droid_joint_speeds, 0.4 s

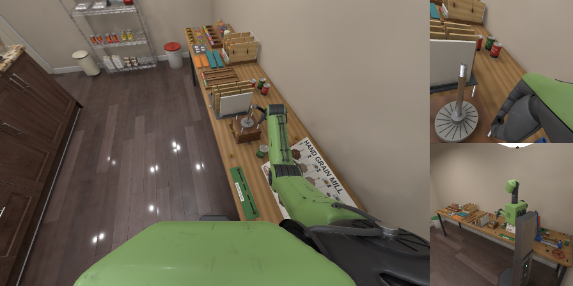R joints 32 11 68 -63 37, 670 -266 168, 10 20 -97, 82 -57 -3, 3, tips 16 34 124, 16 59 125, 6 45 63, -10 43 56. Torso joints 923. Base. Head 0 58. Camera 120 -1 804, 53 0 -85, 0 -100 0

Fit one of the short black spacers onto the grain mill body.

[0.02, 0.00, -0.05, 0.02, 0.00, 1.00, 0.000, -0.015, 0.005, -0.004, 0.016, 0.007, 0.000, -0.003, 0.003, 0.000, -0.003, 0.005, 0.000, 0.000, 0.000, 0.000, 0.00, 0.00]
